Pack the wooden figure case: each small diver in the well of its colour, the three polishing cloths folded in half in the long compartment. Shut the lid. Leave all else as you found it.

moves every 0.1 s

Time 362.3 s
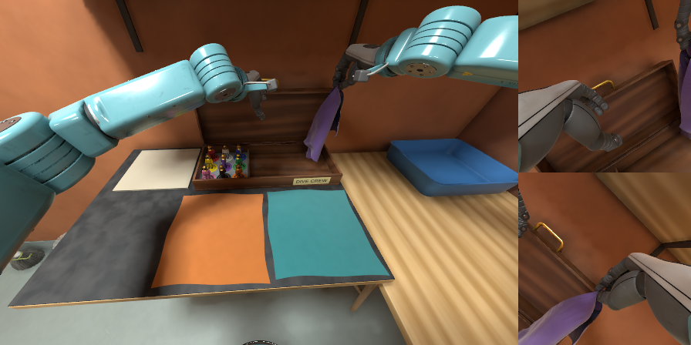C543 R555537376492585553486447583000t515544622i522553625m504554624e613514278 L503551374537585537500540408050t515486624i521420625m504421625e424537298 E497543

R500494488 L504513492495503488500
R500494488 L504514493495503488500
R500493488e504495492 L505515493495503489500
R500494488e504495492 L505516493495503488500
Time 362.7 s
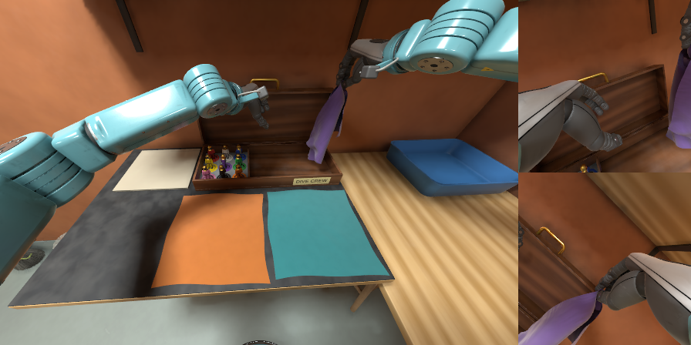C543 R555535371492585553486447583000t515544622i522553625m504554624e615513275 L506557370552580529502533406050t515486624i521420625m504421625e420544297 E497543

R500494488 L506515493495503488500
R500494488 L506516494495502488500
R500493488 L507516494496502488500
R499494488 L507517494496502488500
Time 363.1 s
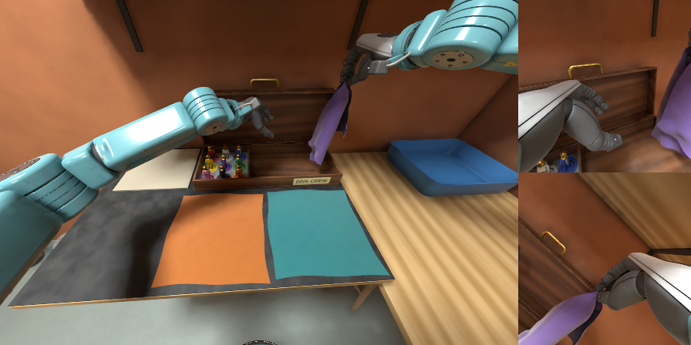C543 R555532366492585553486447584000t515544622i522553625m504554624e617512272 L509564367566571522504526404050t515486624i521420625m504421625e418553295 E497543

R500494488 L507518494496502488500
R500494489 L507517495496502488500
R500494490 L507517496496502488500
R500495491 L506514497496501490500
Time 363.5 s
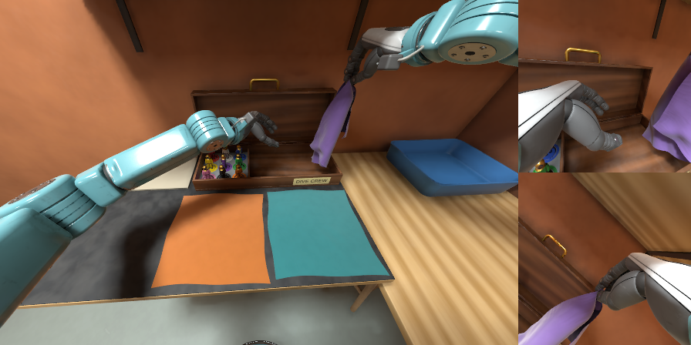C543 R555530362492585553486447583000t515544622i522553625m504554624e618512270 L512570365578560516505520402050t515486624i521420625m504421625e417562293 E497543

R500497494 L504510498497501493500
R500498496 L503506498499500496500
Le499501500
hold
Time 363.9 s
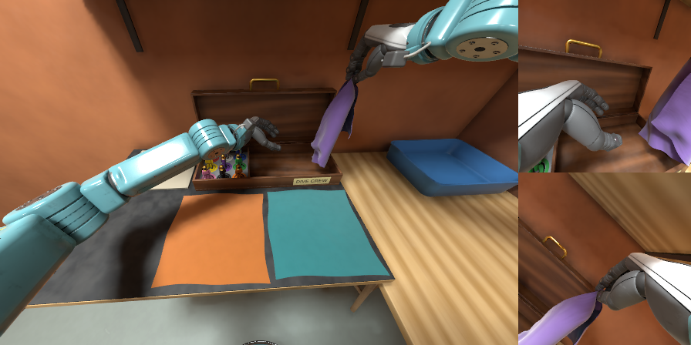C543 R555529360492585553486447584000t515544622i522553625m504554624e619512268 L513572364581556515506518402050t515486624i521420625m504421625e417565292 E497543

hold
hold
hold
hold
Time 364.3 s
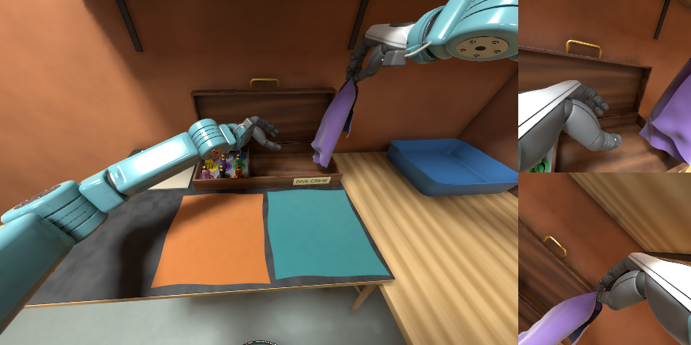C543 R555529360492585553486447584000t515544622i522553625m504554624e619512268 L513572364581557515506518402050t515486624i521420625m504421625e417565292 E497543

hold
hold
hold
hold
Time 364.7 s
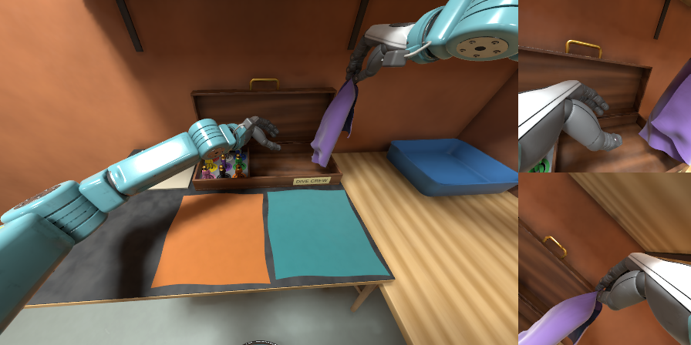C543 R555529360492585553486447584000t515544622i522553625m504554624e619512268 L513572364581557515506518402050t515486624i521420625m504421625e417564292 E497543

hold
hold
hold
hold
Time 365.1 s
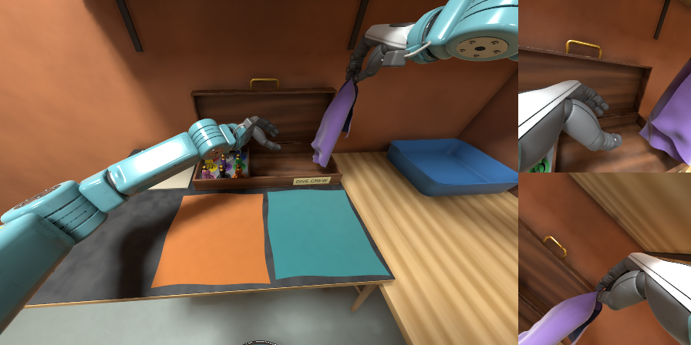C543 R555529360492585553486447584000t515544622i522553625m504554624e619512268 L513572364581557515506518402050t515486624i521420625m504421625e417564292 E497543

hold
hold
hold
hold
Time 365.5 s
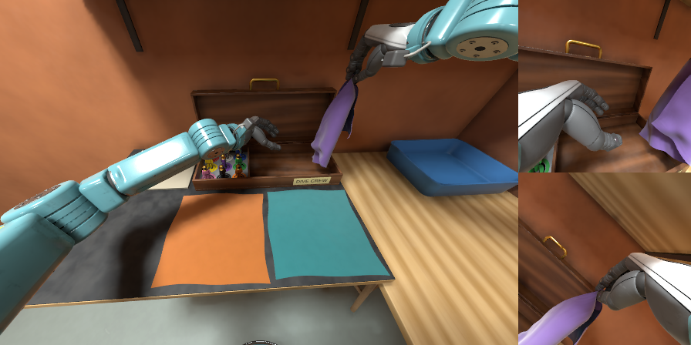C543 R555529360492585553486447584000t515544622i522553625m504554624e619512268 L513572364581557515506518402050t515486624i521420625m504421625e417564292 E497543

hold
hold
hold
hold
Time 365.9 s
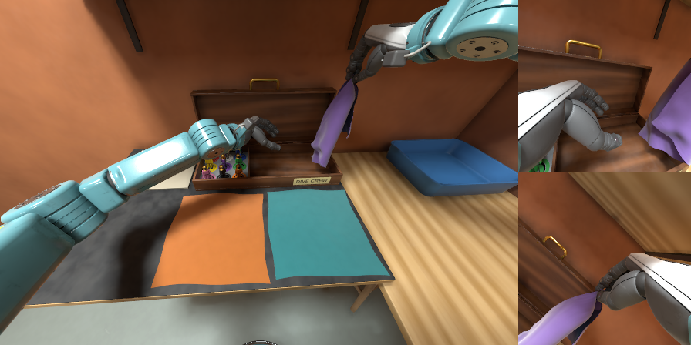C543 R555529360492585553486447584000t515544622i522553625m504554624e619512268 L513572364581557515506518402050t515486624i521420625m504421625e417564292 E497543

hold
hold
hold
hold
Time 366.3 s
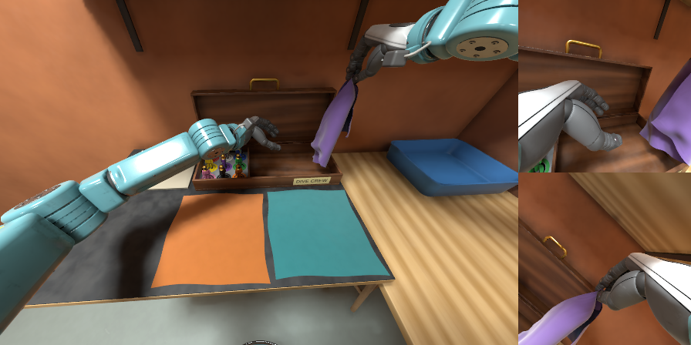C543 R555529360492585553486447584000t515544622i522553625m504554624e619512268 L513572364581557515506518402050t515486624i521420625m504421625e417564292 E497543

R499500500500499500500 L501499500499502499500t500497500i500502500m500502500
R498499500500498500500 L502499500498503498500t501495500m500501500
R497498500500496500500 L504498500497505498500t501490499i500505500m500503499
R496498500500494500500 L505497500497507497500t500499500i500501500m500501500
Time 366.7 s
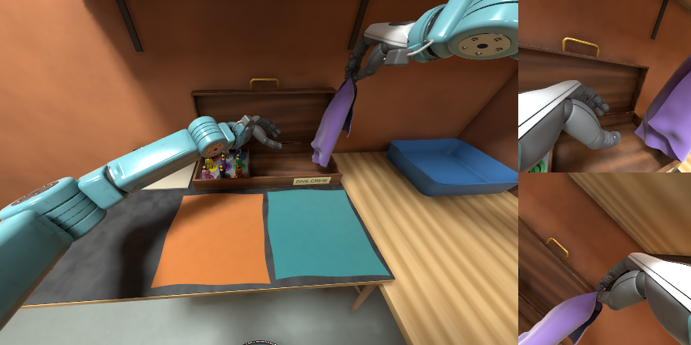C543 R554528360489585552483447583000t515544622i522553625m504554624e619512268 L515571364583555509501515401041t515480624i521424625m504423625e417563293 E497543

R496498500500493500500 L506495500497509496500i500501500m500501500
R495497500500493501500 L507495499496509496500
R495497500500493501500 L507494499496509496500
R495497500500493500500 L507495500496510496500
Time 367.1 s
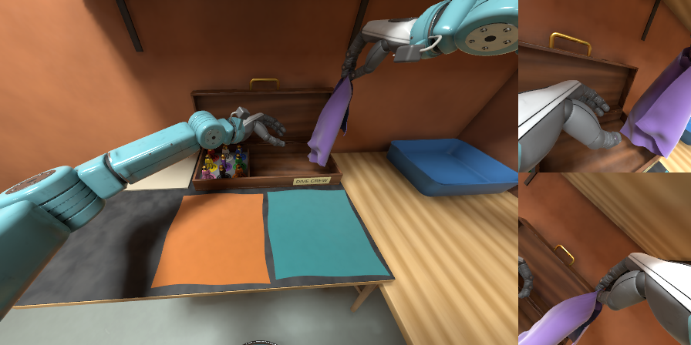C543 R552527360484585551475447581000t515544622i522553624m504554624e620513268 L517569363586550495489510401044t515483624i521424625m504423625e418558295 E497543

R495497500500493500500 L507495500496510496500
R495497500500493500500e499497499 L508494500496509496500
R495497500500493500500 L508495499495509496500
R495497499500493500500 L508495499496510495500
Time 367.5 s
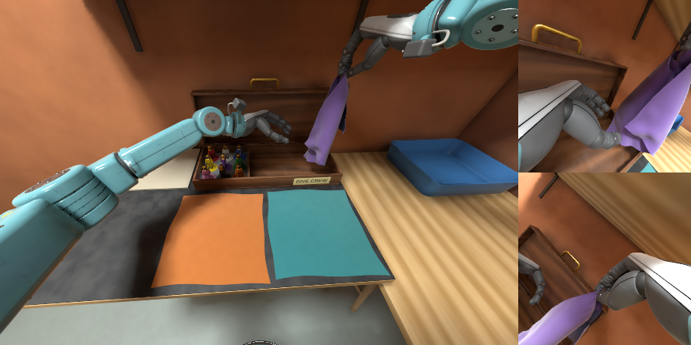C543 R549526360479585549467447578000t515544622i522553624m504554624e619512268 L521567363588544480476504403044t515483624i521424625m504423625e423559296 E497543

R495497500500492500500 L508495500496510495500
R495497500500492500500 L508495500496510496500
R496497500500493500500 L507496500496509496500
R496498500500494500500 L506496499497508496500
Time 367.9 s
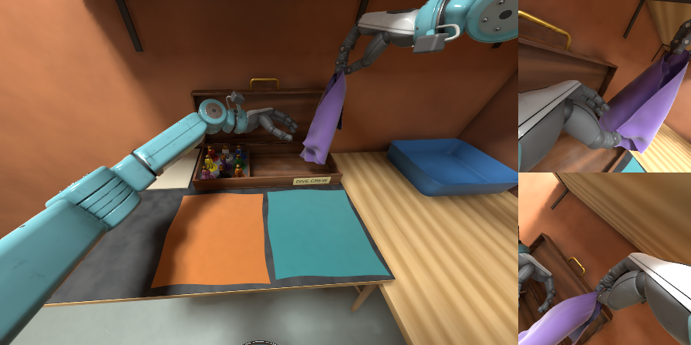C543 R547525360474585546458447574000t515544622i522553624m504554624e619512269 L524564362586537466463501407044t515483624i521424625m504423625e432561297 E497543

R496498500500496500500 L505497499498506497500
R497498500500497500500 L504498499498504498500
hold
hold
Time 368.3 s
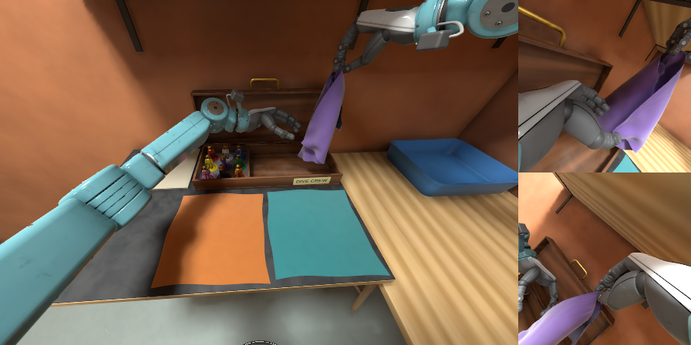C543 R546524360472585545456447572000t514544622i522553624m504554624e619513269 L525563362585534460458500409044t515483624i521424625m504423625e437560297 E497543

hold
hold
hold
hold
